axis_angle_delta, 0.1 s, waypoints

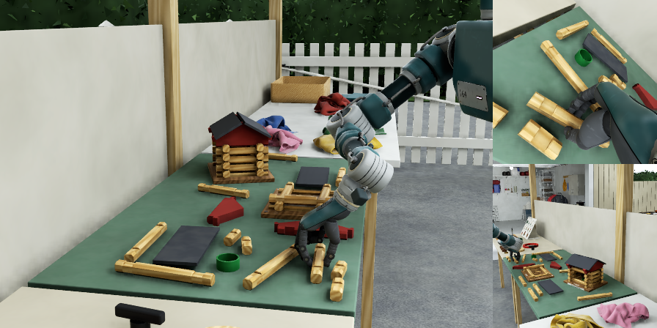R 496 148 19, -1 0 -100, 94 -33 -1, 17, tips 15 30 124, 24 62 125, 7 62 125, -10 40 64, -21 39 58. Base. Camera 811 1352 524, -13 -96 -23, -99 14 -1

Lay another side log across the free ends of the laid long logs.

position: 0.0 0.0 0.9; rotation: -0.55 -0.72 0.42 0.4; gripper: 0.2; thumb: 0.2 1.9 -0.7; index: -0.1 -1.0 -0.3; middle: -0.1 -0.8 -0.4; ring: 0.0 0.0 -0.4; little: 0.1 0.1 -0.4
